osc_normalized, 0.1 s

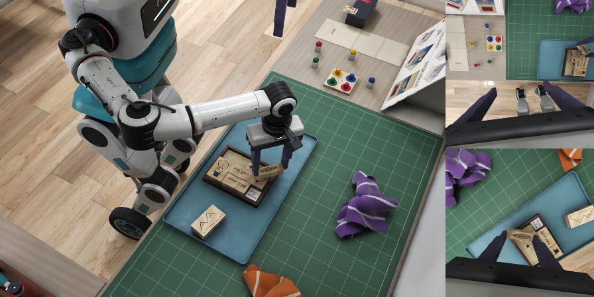R 549 -242 906, 1 0 -100, -80 -59 0, 70. L 470 102 1119, 0 0 -100, 0 -100 0, 128. Camera 667 -908 1865, -21 56 -80, 94 35 0

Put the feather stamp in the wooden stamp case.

[-0.038, 0.052, -0.006, -0.001, -0.006, -0.265, 0.11, 0.000, 0.000, 0.000, 0.000, 0.000, 0.000, -1.00]
